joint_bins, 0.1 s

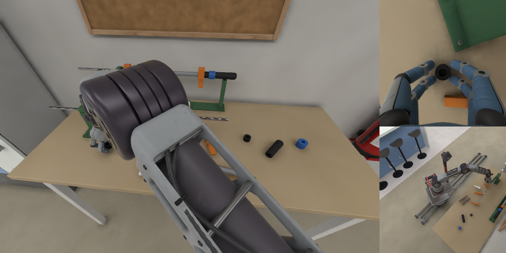R joints -73 62 60 9 43 63, 501 769 21, -2 27 -96, 100 8 0, 29, tips 18 -23 147, 18 23 147, -18 23 147, -18 -23 147. Torso joints 386. Base. Head 30 44. Camera 292 230 561, 63 36 -69, 49 -87 0

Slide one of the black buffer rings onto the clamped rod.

128 128 128 128 128 128 45 128 130 128 128 126 128 128 126 128 128 130 128 128 128 128 128 128 128
